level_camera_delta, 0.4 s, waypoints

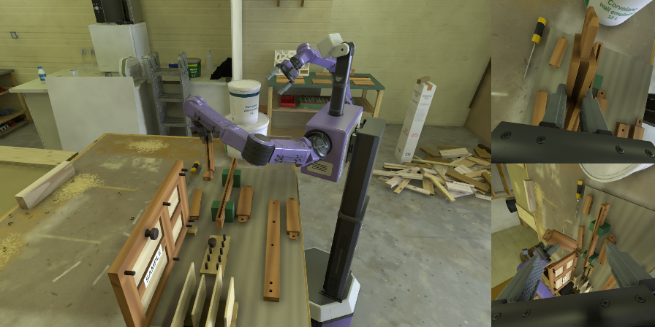R 143 398 1428, -70 66 -28, 63 75 20, 94. L -170 570 1172, 12 88 46, 99 -13 -1, 24. Base. Camera 866, 0 51 86, 100 0 0

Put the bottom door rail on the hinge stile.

R501500500 L556462604548504501477 B500500500
